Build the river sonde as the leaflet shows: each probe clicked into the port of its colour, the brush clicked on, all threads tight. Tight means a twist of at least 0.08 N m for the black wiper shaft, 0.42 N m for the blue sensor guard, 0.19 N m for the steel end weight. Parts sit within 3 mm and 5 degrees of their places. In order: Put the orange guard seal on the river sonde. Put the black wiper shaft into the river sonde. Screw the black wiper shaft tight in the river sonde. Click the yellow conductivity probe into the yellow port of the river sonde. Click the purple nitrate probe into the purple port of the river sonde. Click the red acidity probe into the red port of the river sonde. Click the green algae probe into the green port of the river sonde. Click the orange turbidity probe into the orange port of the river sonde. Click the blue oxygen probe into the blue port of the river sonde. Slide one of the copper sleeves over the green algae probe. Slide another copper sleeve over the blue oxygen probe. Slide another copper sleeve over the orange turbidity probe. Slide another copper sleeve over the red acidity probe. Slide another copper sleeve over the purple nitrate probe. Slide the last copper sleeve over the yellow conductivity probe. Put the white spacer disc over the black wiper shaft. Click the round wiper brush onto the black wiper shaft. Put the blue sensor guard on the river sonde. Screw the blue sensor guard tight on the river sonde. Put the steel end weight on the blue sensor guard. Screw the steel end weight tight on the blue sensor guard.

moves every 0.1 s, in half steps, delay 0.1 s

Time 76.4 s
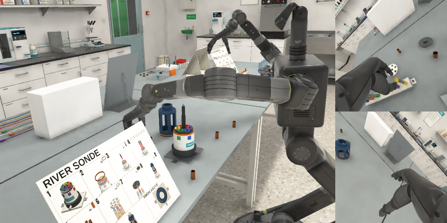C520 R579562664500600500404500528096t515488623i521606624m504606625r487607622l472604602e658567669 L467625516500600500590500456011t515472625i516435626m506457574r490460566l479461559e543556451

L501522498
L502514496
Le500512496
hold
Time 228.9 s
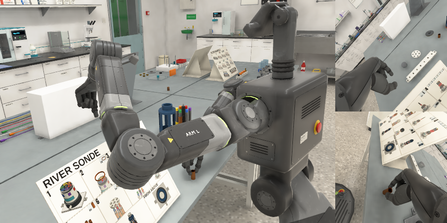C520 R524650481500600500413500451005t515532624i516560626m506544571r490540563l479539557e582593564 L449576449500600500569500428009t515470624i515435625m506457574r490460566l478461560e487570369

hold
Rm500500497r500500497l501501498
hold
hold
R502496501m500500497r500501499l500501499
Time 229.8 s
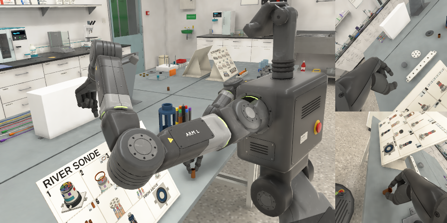C520 R524647481500600500413500451005t515532625i515559626m506545564r490541559l479541553e582592564 L449576449500600500569500428009t515470624i515435625m506457574r490460566l478461560e487570369

R502476501
R502488501
hold
R502498501
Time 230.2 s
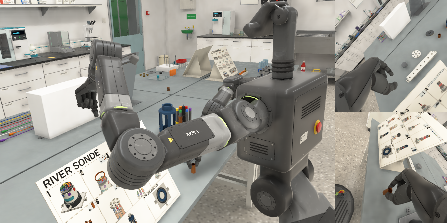C520 R524642481500600500413500451005t515532625i515559626m506545564r490541558l479541553e581589565 L449576448500600500569500428009t515470624i515435625m506457574r490460566l478461560e487570369

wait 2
R501486509
R500472522
R499450539e519454521
R500432552
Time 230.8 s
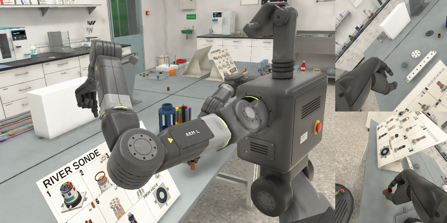C520 R524639484500600500413500451005t515532625i515559626m506545564r490541558l479541553e582587566 L449576448500600500569500428009t515470624i515435625m506457574r490460566l478461560e487570369

R498420562
R498414566
R497412568
R497412568
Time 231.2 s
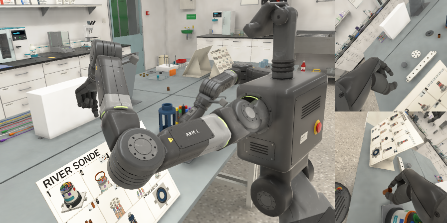C520 R523622497500600500413500451005t515532625i515559626m506545564r490541558l479541553e591575572 L449576449500600500569500428009t515470624i515435625m506457574r490460566l478461560e487570369

R497412568
R496408570
R499412569500500500500e535460509
R497412568e534464508
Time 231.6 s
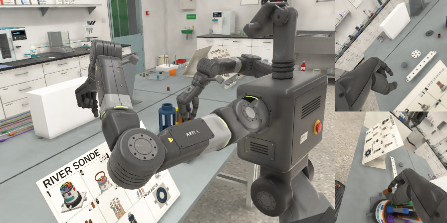C520 R522604511500600499413500451005t515532625i515560626m506545564r490541558l479541553e600566576 L449576449500600500569500428009t515470624i515435625m506457574r490460566l478461560e487570369

R499416565e528470505
R500428556e517474501
R498456545
R499484534
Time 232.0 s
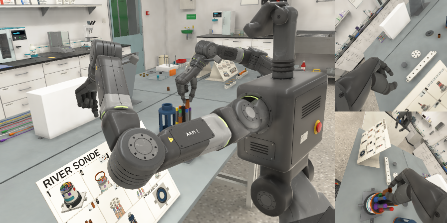C520 R522588524500600499413499451005t515532625i515560626m506545564r490541558l479541553e606559577 L449576449500600500569500428009t515470624i515435625m506457574r490460566l478461560e487570369

R501514518
R501526507
R502522501
hold
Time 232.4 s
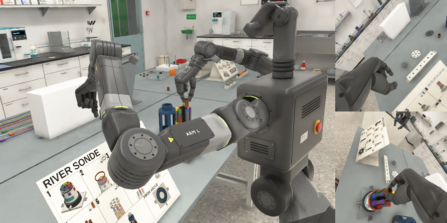C520 R521591527500600499413500451005t515532625i515560626m506545564r490541558l479541553e608561578 L449576449500600500569500428009t515470624i515435625m506457574r490460566l478461560e487570369

hold
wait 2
R503506503499500502500
R503514503
R503518503
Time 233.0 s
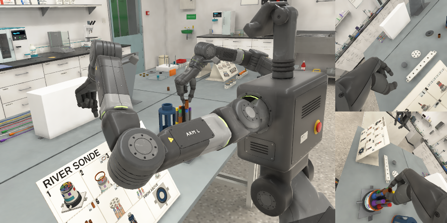C520 R521592527500600499413499451005t515532625i515560626m506545564r490541558l479541553e608562578 L449576449500600500569500428009t515470624i515435625m506457574r490460566l478461560e487570369

R501512503
R502506501
hold
hold
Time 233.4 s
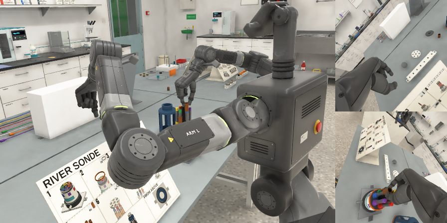C520 R521595527499600499413499451005t515532625i515560626m506545564r490541558l479541553e608564578 L449576449500600500569500428009t515470624i515435625m506457574r490460566l478461560e487570369

hold
R503516499514502508500
R504534495526502515500
R505542493533500519500
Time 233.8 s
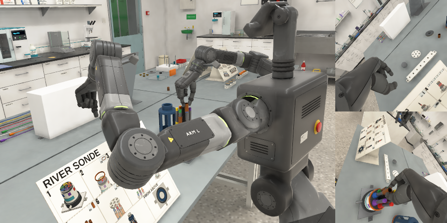C520 R521596527497600503412499452005t515532625i515559626m506545564r490541558l479541553e609563579 L449576449500600500569500428009t515470624i515435625m506457574r490460566l478461560e487570369

R505542493532500518500
R504538495521500513500
R503534499508500506500e501508503
R502520501
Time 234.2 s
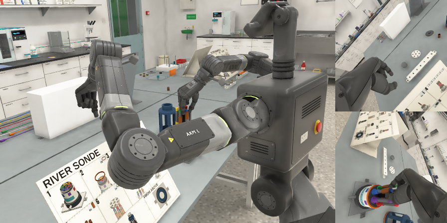C520 R521605527486596523412499452005t515532625i515559626m506545564r490541558l479541553e609564579 L449576448500600500569500428009t515470624i515435625m506457574r490460566l478461560e487570369

R502506501
Rt500509498i502491497r500501499l500500499
hold
Rt500506498i501493497
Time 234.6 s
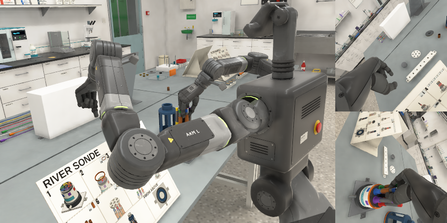C520 R521608527486596524412499452005t515532625i516559626m506545564r490541558l478541552e609565579 L449576449500600500569500428009t515470624i515435625m506457574r490460566l478461560e487570369

Rt500503499i500498499l500500501
Rt501500500i499501501r500499501
Rt500499500i499502501
Rt500498500i499502500
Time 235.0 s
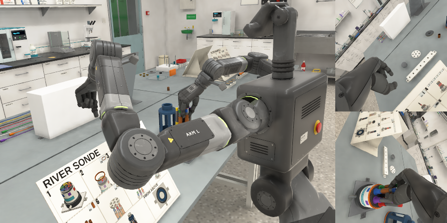C520 R521608527486596524412499452006t515531625i516560626m506544564r490542558l478541552e609565579 L449576449500600500569500428009t515470624i515435625m506457574r490460566l478461560e487570369

Rt500498499i500502499
Rt500496500i499506499m500500502r500500501l501500501
Rt500498500i500505500m500499505r500500502l500500502
Rt499500500i500503500m500499504
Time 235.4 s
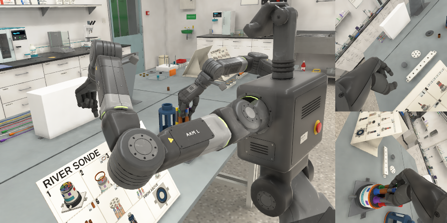C520 R522608527486596524412499452010t516529625i515562626m506544564r490541558l478541553e609565579 L449576449500600500569500428009t515470624i515435625m506457574r490460566l478461560e487570369

Rm500500502r500500502l501498503
R501494503i499500499m500500502r500500502l501498504
R501476503m500500502r500500502
R503452503t499501500i499499500m500500502r500500502
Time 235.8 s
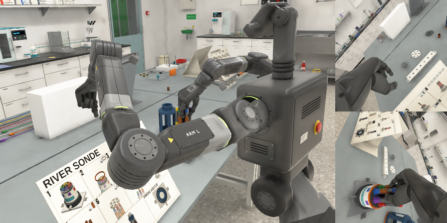C520 R522608527486596524412499452011t515529625i515565626m506544568r490541561l479539557e609565579 L449576449500600500569500428009t515470624i515435625m506457574r490460566l478461560e487570369

R507432505i500499500m500500502r500500502l500500502
R512424512m500500502r500500502
R529442530498500499500i500499500m500500502r500500502
R548468551494500498500m500500502
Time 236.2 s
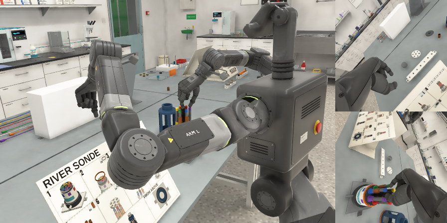C520 R522595528486596524412499452009t515530625i515564625m506543571r490541564l478539559e610559578 L449576448500600500569500428009t515470624i515435625m506457574r490460566l478461560e487570369

R566486574493500495500m500500502r500499501e591514517
R577496585493500495500m500500502r500499501e602516511
R581508586493500495500t501500500
R579520586493500495500
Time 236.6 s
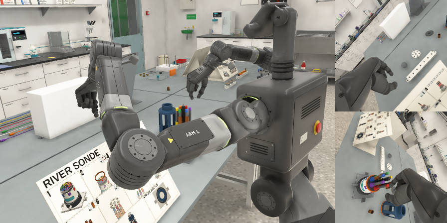C520 R535591541488597520412499452009t514530625i515564625m507543573r490540566l478539560e628561581 L449576449500600500569500428009t515470624i515435625m506457574r490460566l478461560e487570369

R575536584493500495500
R570544580493500495500
R569556577493500495500
R569560577493500495500
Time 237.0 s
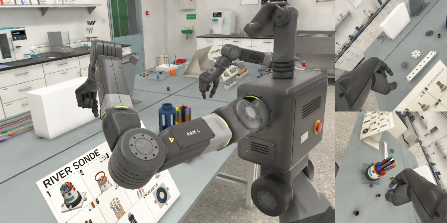C520 R550598558491598515412499452009t515530625i515564625m507543574r490540566l478539560e648569580 L449576448500600500569500428009t515470624i515435625m506457574r490460566l478461560e487570369

R567562576493500495500
R567562576493500495500e558514477
R568562575493500495500
R568562575493500495500
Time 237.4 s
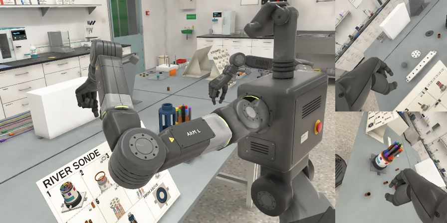C520 R564611573494599510412499452009t515530625i515564625m507543574r490540566l478539560e663574575 L449576449500600500569500428009t515470624i515435625m506457574r490460566l478461560e487570369

R566564574493500495500
R566564576493500495500
R566562574493500495500
R565562573493500495500
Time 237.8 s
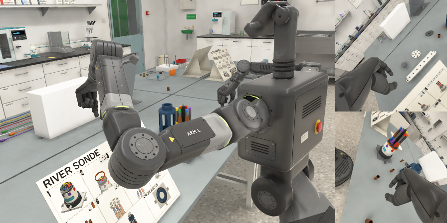C520 R578624589497600505412499452009t515530625i515564625m507543574r490540566l478539560e670577571 L449576449500600500569500428009t515470624i515435625m506457574r490460566l478461560e487570369

R561564567493500495500
R549564558
R530558537499500497500
R513546516
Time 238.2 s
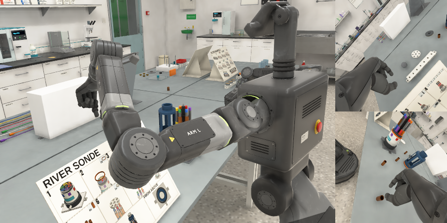C520 R591638602499600500412499452009t515530625i515564625m507543574r490540566l478539560e671579571 L449576449500600500569500428009t515470624i515435625m506457574r490460566l478461560e487570369

R503526503
R500510500500500500500
hold
hold
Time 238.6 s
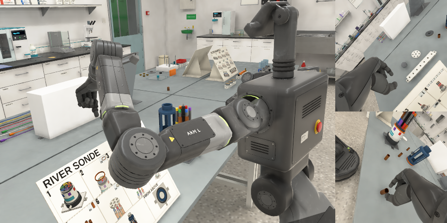C520 R593644605500600500412500452009t515530625i515564625m507543574r490540566l478539560e670581571 L449576449500600500569500428009t515470624i515435625m506457574r490460566l478461560e487570369

hold
hold
hold
R498498499
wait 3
R498512499t500496500i500504500
R498522499e494500504
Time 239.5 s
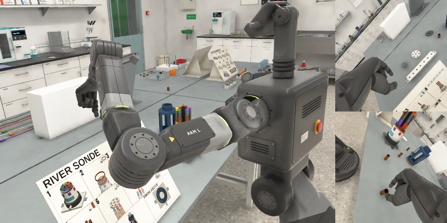C520 R592644604500600500412500452009t515530625i515564625m507543574r490540566l478539560e670581571 L449576449500600500569500428009t515470624i515435625m506457574r490460566l478461560e487570369

R498526499
R500520500
R501514498
hold
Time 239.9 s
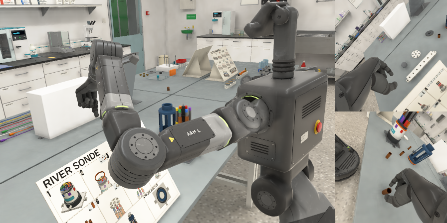C520 R592650604500600500412500452015t515526625i515568625m507543574r490540566l478539560e669582572 L449576449500600500569500428009t515470624i515435625m506457574r490460566l478461560e487570369

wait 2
R502500501t500507500i500495500
R504500502
Rt500506500i500495500
Rt500505500i501494500
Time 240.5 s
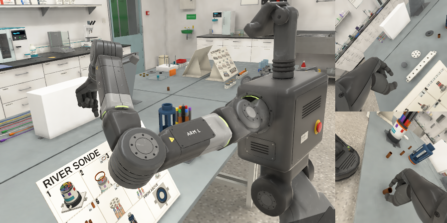C520 R592650604500600500412500452009t515530625i515565626m507543574r490540566l478539560e669582572 L449576449500600500569500428009t515470624i515435625m506457574r490460566l478461560e487570369

Rt500505500i501494500
Rt500502499i500498499
Rt500506498i500494498m500500499r500500499l501500499
Rt501508497i501493497m500500497r500500497l501500497
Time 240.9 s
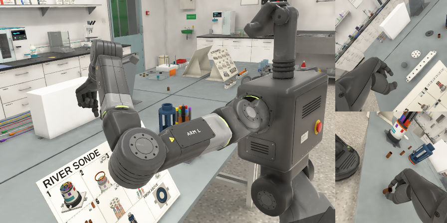C520 R592650604500600500412500452005t515533625i516562626m507543574r490540566l478539560e669582572 L449576449500600500569500428009t515470624i515435625m506457574r490460566l478461560e487570369

Rt501509498i501492498
R500496500t501508498m500500497r500500497l501500497
R500484500m500500497r500500497l501500497
R500470500m500500497
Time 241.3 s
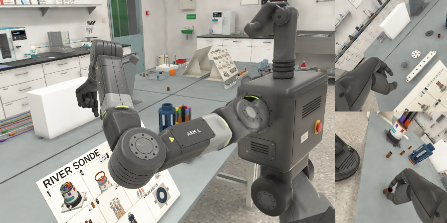C520 R592650604500600500412500452004t515534625i515561626m507543571r490540563l479539557e669582572 L449576449500600500569500428009t515470624i515435625m506457574r490460566l478461560e487570369

R500462500m500500497r500500497l500500498
R500464500
R500476500m500500497r500501498l500501499
R500490500
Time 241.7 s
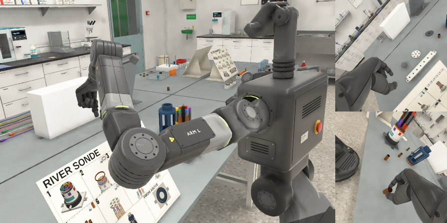C520 R593643604500600500412500452004t515534625i515561626m507544568r490540559l479539554e670580571 L449576449500600500569500428009t515470624i515435625m506457574r490460566l478461560e487570369

hold
Rm500501498r499501499l500501499
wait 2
R492494494r500502499
R482486486
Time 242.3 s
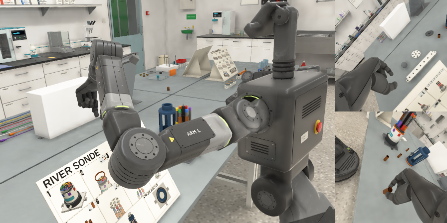C520 R592642604500600500412500452004t515534625i515561626m507545564r490541558l478541553e670580571 L449576449500600500569500428009t515470624i515435625m506457574r490460566l478461560e487570369

R468474473
R455464462
R441454449
R431446442
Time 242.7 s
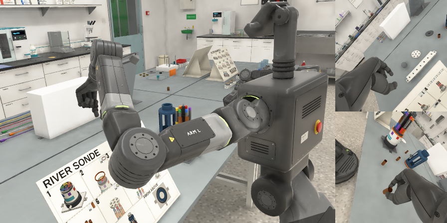C520 R587638599500600500412500452004t515534625i515561626m507545564r490543557l478541552e669580572 L449576449500600500569500428009t515470624i515435625m506457574r490460566l478461560e487570369

R428442439e469484517
R426442438
R428444439
R428444439
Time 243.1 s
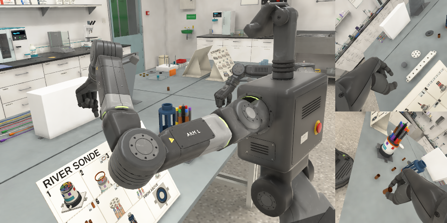C520 R572627587500600500412500452004t515534625i515561626m507545564r490543557l478541552e664577575 L449576449500600500569500428009t515470624i515435625m506457574r490460566l478461560e487570369

R430444440
R428442439499500502500
R426442438
R428444439e433474515
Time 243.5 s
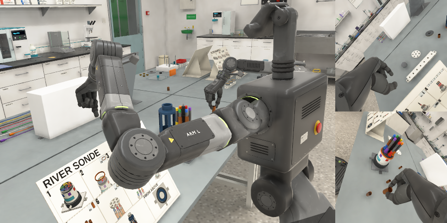C520 R557615574500600500412500452004t515534625i515561626m507545564r490543557l478541552e653575579 L449576449500600500569500428009t515470624i515435625m506457574r490460566l478461560e487570369

R430444440e425470512
R430444440e423468508
R431444438e420472505
R430444440499500502500e418468500
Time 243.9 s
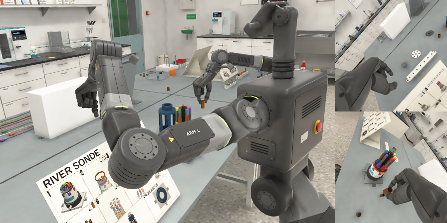C520 R542604562500600500412500452004t515534625i515561626m507545564r490543557l478541552e637569582 L449576449500600500569500428009t515470624i515435625m506457574r490460566l478461560e487570369

R428442439e420462494
R430444440
R434444441
R440454446
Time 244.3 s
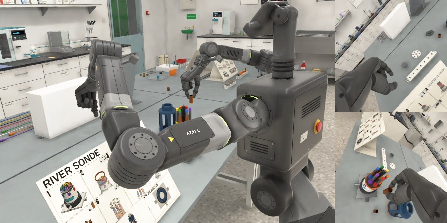C520 R526592549499600500412499452004t515534625i515561626m507545564r490543557l478541552e620562581 L449576449500600500569500428009t515470624i515435625m506457574r490460566l478461560e487569369

R453474458
R469500471
R486520487
R497528497e497508501
